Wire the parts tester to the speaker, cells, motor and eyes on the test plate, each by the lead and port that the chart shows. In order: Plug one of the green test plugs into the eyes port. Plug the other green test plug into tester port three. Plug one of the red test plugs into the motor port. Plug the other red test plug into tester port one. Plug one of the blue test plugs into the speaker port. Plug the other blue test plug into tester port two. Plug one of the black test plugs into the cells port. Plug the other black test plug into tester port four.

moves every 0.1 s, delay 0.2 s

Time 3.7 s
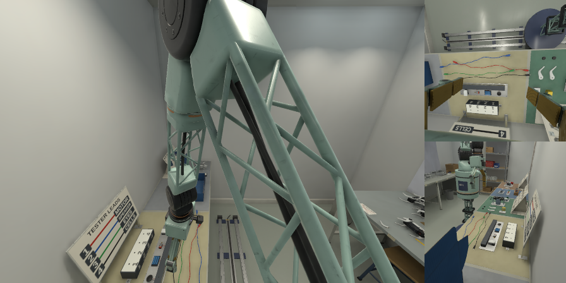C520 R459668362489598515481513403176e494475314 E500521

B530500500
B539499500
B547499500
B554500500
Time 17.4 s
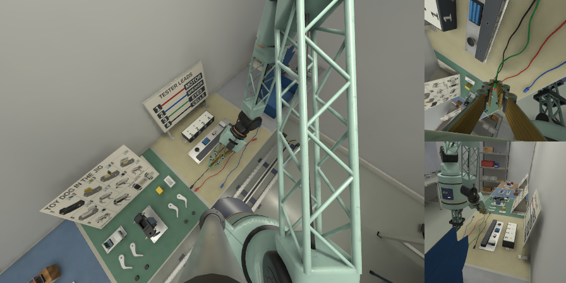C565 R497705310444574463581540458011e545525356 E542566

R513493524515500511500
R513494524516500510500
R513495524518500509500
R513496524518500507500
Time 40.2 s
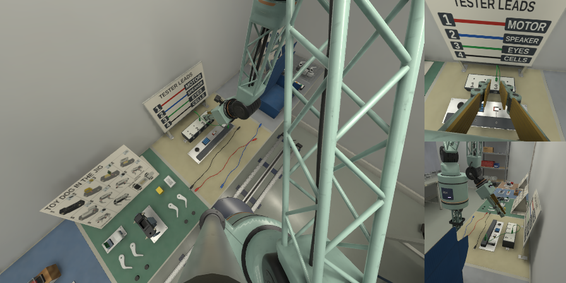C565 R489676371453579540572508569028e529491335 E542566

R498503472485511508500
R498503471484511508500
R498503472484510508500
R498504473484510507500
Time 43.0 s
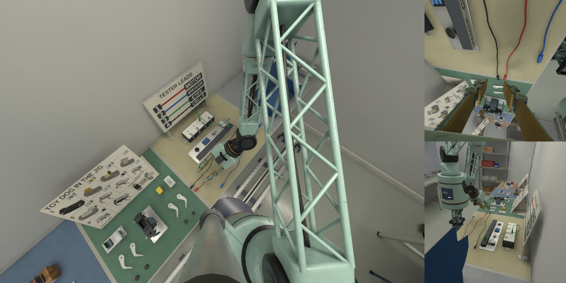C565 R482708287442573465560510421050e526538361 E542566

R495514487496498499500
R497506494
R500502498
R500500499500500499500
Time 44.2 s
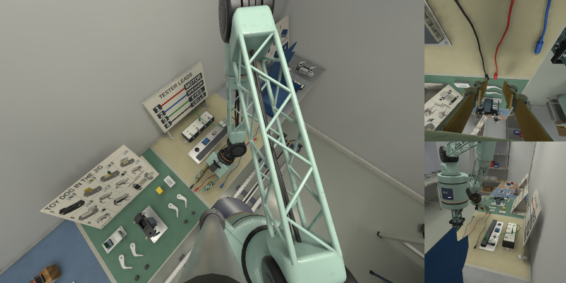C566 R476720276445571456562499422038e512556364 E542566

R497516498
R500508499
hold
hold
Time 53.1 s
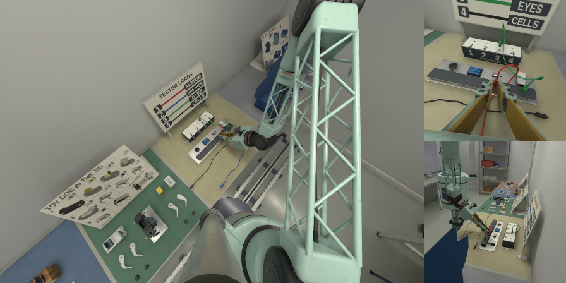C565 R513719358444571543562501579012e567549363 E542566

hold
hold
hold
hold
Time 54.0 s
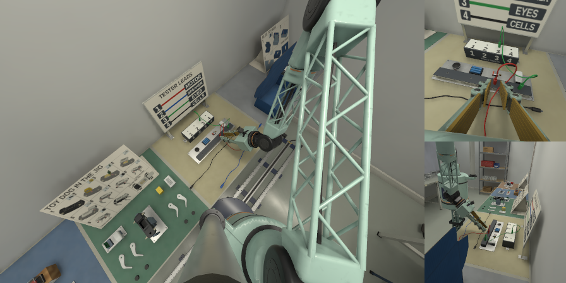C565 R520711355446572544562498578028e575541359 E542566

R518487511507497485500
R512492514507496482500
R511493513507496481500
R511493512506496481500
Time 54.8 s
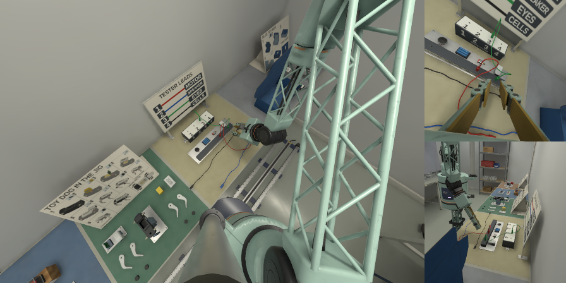C565 R533702363473580553543460581028e561522354 E542566

R509497506503496480500
R509499503502496480500
R509500502501495479500
R510501500500495479500
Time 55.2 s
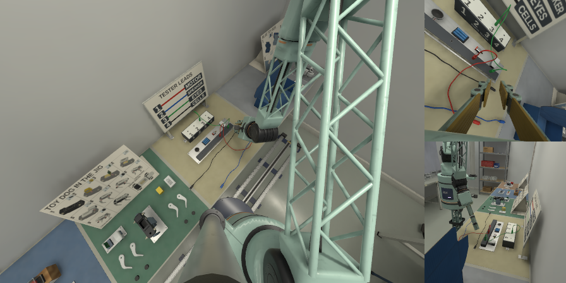C565 R538701365490583556524448582028e548518353 E542566

R510502499499496479500
R510503498498496479500
R509504497498496479500
R510504496497496480500
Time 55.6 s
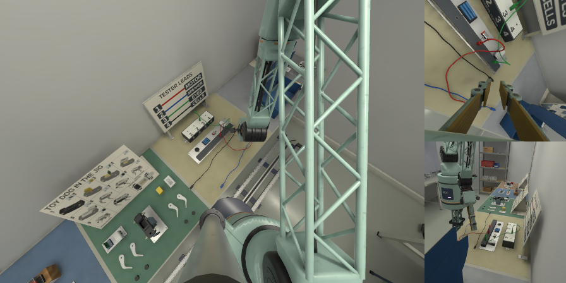C565 R542701365508583554502445584028e534518353 E542566

R510505495496496480522
R511506494495497480500
R510508494494497480500
R510508493493497480500
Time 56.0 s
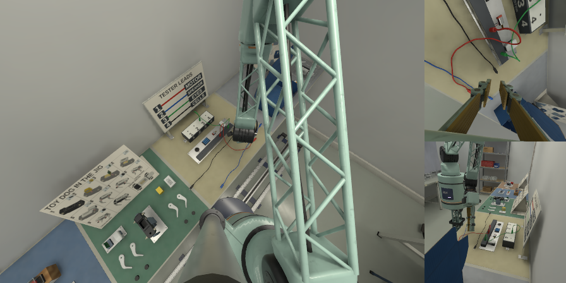C565 R547703363525582551482452586032e520521353 E542566

R511508492493498480500
R511509492492499480500
R512511492491499480500
R512511491490500481500
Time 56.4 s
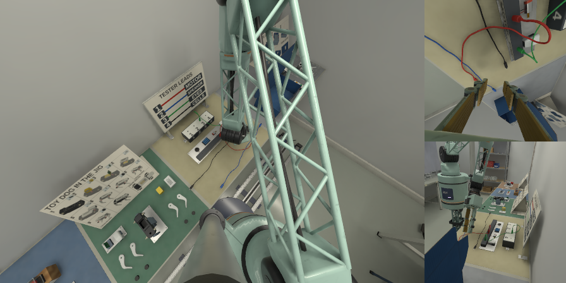C565 R552707360544578545466468589050e507527354 E542566

R513512490490501482500
R512512491491502485500
R512513492491503488500
R510512493493503491500
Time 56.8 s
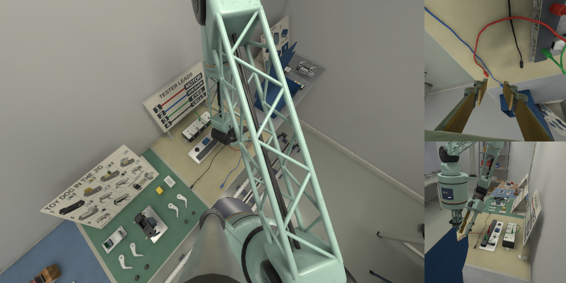C565 R557712356561571534461489591050e497537355 E542566

R508511494495503494500
R505507496
hold
hold
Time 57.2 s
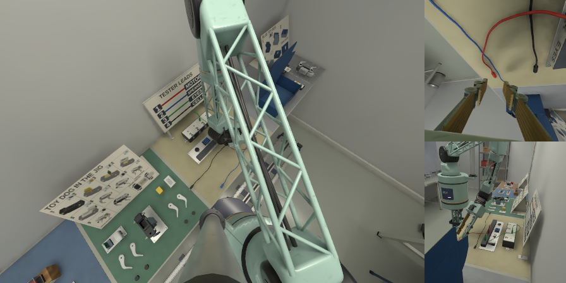C565 R561716353568568527464500593050e495543357 E542566

hold
R503502500500497498474
R507504500501493496500
R509506500501489496500
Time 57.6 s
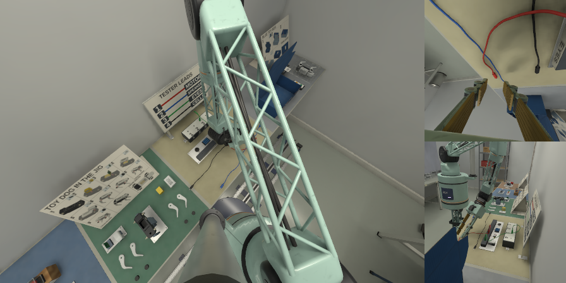C565 R561716353569567527463500593050e495545357 E542566

R509506500502487496500
R509506500503486496500
R508507500503486497500
R508509500505486500500
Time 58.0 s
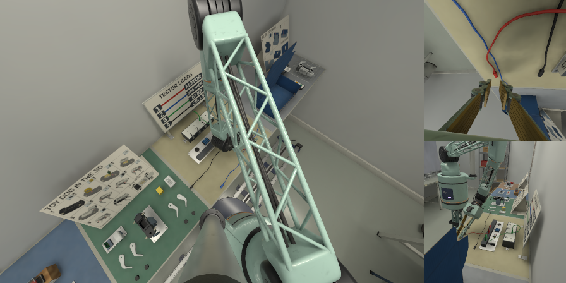C565 R565719353566563540447502585024e497555361 E542566

R509511499506486502500
R507512500506488504500
R505512500506491505500
R504513500505494504500
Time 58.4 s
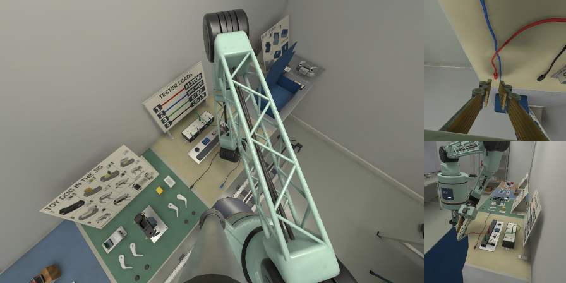C565 R568723353557562555433495574024e508570367 E542566

R503514500
R501509500
hold
R500500500
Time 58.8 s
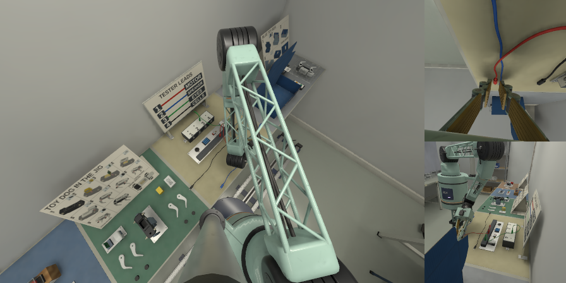C565 R570728353552561560430490571024e515579369 E542566

R500500500500500500476
hold
R500500500
hold
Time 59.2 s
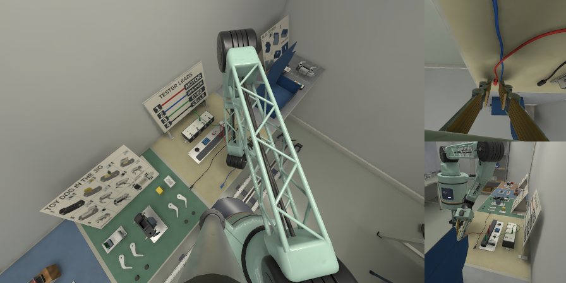C565 R570728353552561560430490570023e515580369 E542566

hold
hold
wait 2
R498488499
R496474500501500501500
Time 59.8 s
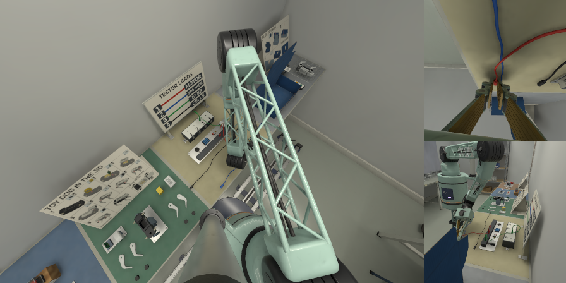C565 R570728353552561560430490570011e515580369 E542566

R490464509503501504500
R485461522507501507500
R481463528509503510500
R479467526510504513500
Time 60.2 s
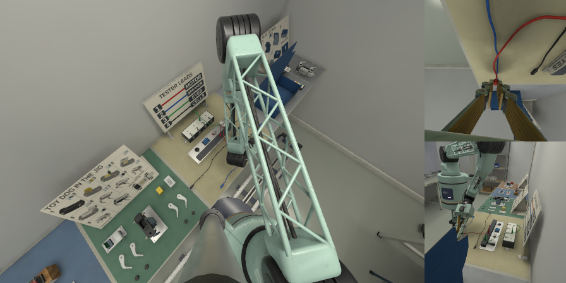C566 R566714357549561563431483570011e514564367 E542566

R479472523510504515500
R478476520509504517500
R477478519508503518500
R474480518507503518500
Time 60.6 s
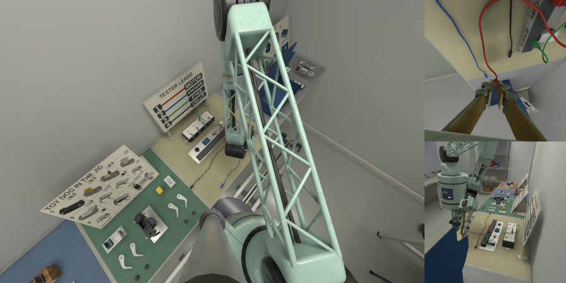C565 R557702367541561568443459571011e512545362 E542566

R472482516507503518500
R471483515506503518500
R469484513505503519500
R468485511504502519500
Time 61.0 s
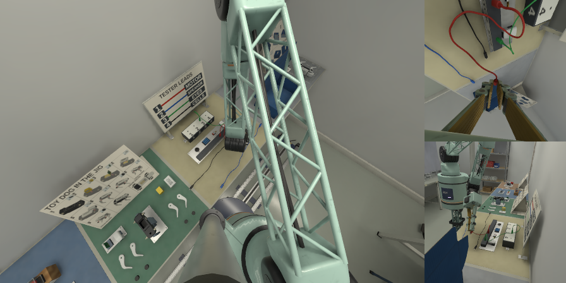C565 R545694374530562572460440569011e511531356 E542566

R466486509504502519500
R466486508503502520500
R465488505501502520500
R465489503500502520500
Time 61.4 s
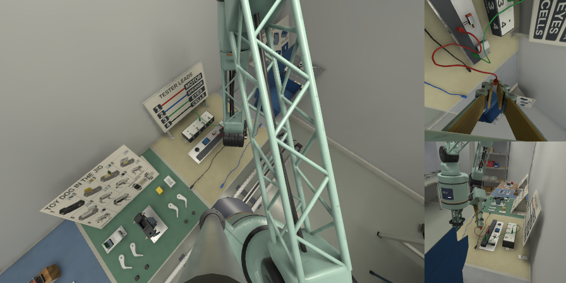C565 R531687379517564575482427566011e509521351 E542566

R463492501499502520500
R462493500499502520500
R462495498498502520500
R461496498496502520500
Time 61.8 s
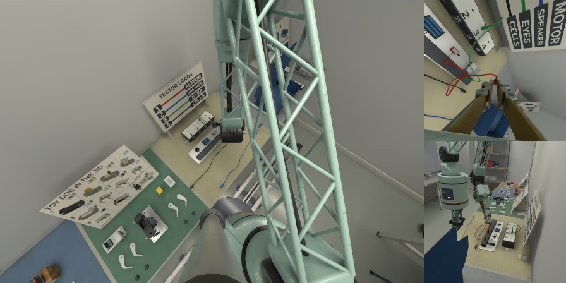C565 R516683380503567574506426566011e506513346 E542566

R461498496495502519500
R460500495494502519500
R460502494493502519500
R460503493492502519500
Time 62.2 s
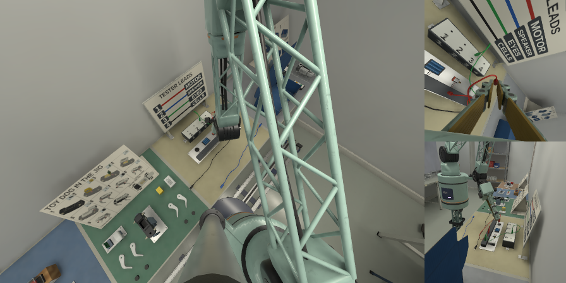C565 R499682379489569571529434569011e502508342 E542566

R460503492491502519500
R460504491491503518500
R460506489490503517500
R460507489489503517500
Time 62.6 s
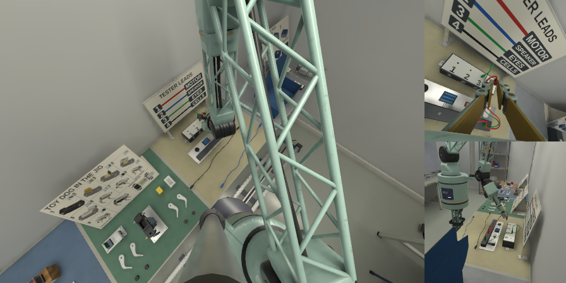C565 R482683376475572565549451573011e497506338 E542566

R462511488487503516500
R465516487486503515500
R469523486486503513500
R474529486485504512500
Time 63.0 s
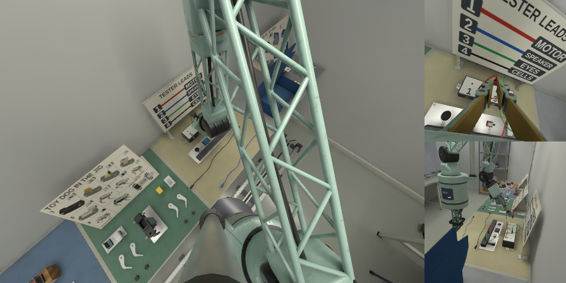C565 R466687371463575555562475574011e492507338 E542566

R482532487487503509500
R488533489489502506500
R494528492493501503500
R498520495496500501500
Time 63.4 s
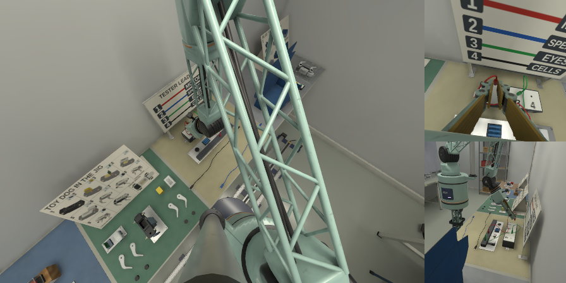C565 R457700366457578544569497573011e488516342 E542566

R500510497
R500504499
hold
hold
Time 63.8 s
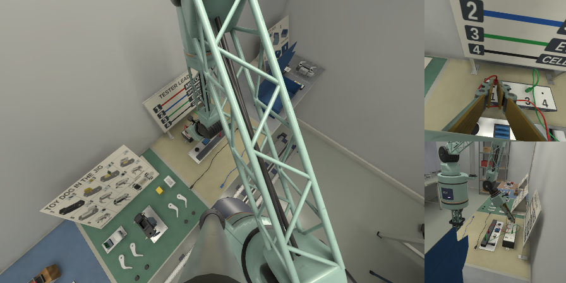C565 R457705364456579542569500573011e488521345 E542566

hold
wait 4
R500505499498500501500
R500511499497500502500
R500511499498499502500
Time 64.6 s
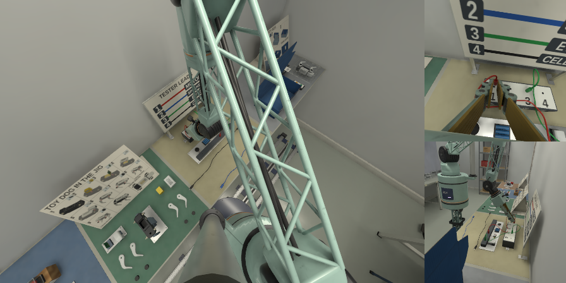C565 R457706364456580541569500573011e488522345 E542566

R501508499
R501507499
R500507500
R499505500
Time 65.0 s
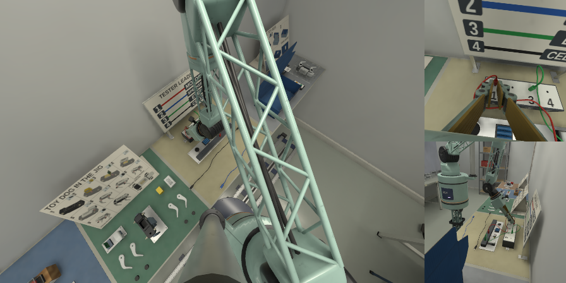C565 R457710364454580539568503573011e489526348 E542566

hold
hold
R500505500
R500508500
